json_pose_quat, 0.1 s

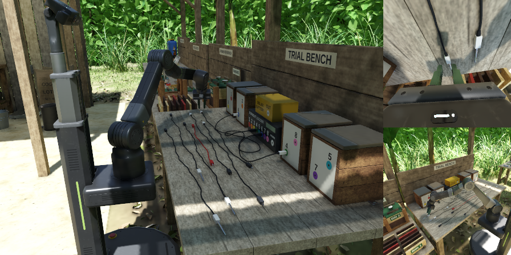R 518 584 47, 7 42 -91, -99 16 0, 23. Base. Camera 152 -1291 512, 15 94 -30, 99 -17 -3
{"arm": {"position": [0.518, 0.584, 0.047], "rotation": [0.166, -0.634, 0.742, 0.141], "gripper": 0.023}, "base": [0.000, 0.000, 0.000]}

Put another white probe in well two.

{"arm": {"position": [0.515, 0.584, 0.040], "rotation": [0.155, -0.681, 0.699, 0.152]}}
